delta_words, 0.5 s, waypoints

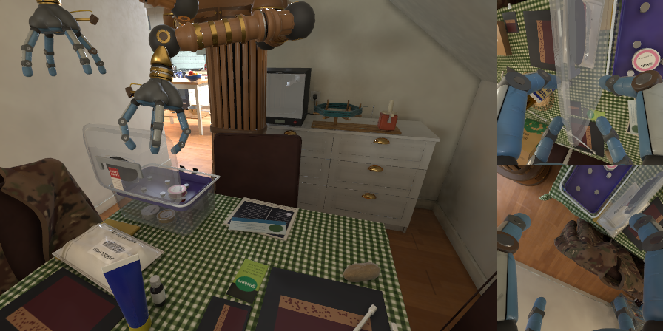R -583 49 852, 3 100 -7, -50 -4 -87, 195, tips 0 -110 179, 109 0 179, 0 109 179, -109 0 179. L -265 237 641, -15 93 -35, -40 27 88, 89, tips 0 54 178, 54 0 179, 0 -55 179, -54 0 178. Camera 572, -1 42 91, 100 1 0

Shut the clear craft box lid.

R left 1 down 1 near 1 tipaway 0 L right 42 down 7 away 101 tipnear 6 tipleft 2 open 22t500511500i510500500m500489500r489500500
